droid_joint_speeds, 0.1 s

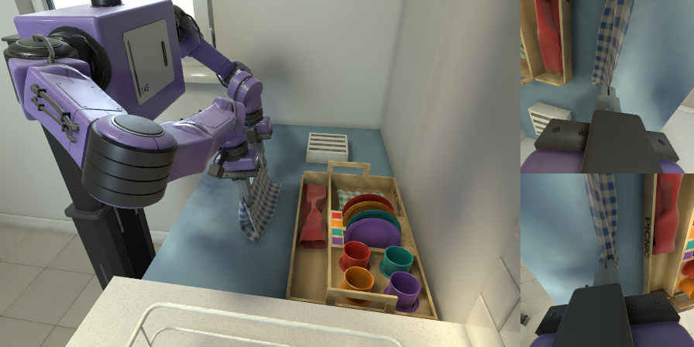R joints 81 42 73 130 -91 -93 32, 354 -94 926, 16 0 -99, 99 -1 16, 2. L joints 36 39 115 130 -94 -126 29, 356 95 925, 17 0 -99, -99 0 -17, 2. Torso joints 843. Base. Camera 512 -716 1405, -16 83 -54, 98 18 -2

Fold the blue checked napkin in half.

[-0.22, -0.07, -0.27, 0.18, -0.67, -0.08, 0.46, 0.97, -0.30, 0.09, -0.24, 0.15, -0.78, 0.27, -0.08, 0.97, 0.000, 0.000, 0.000, 0.00]
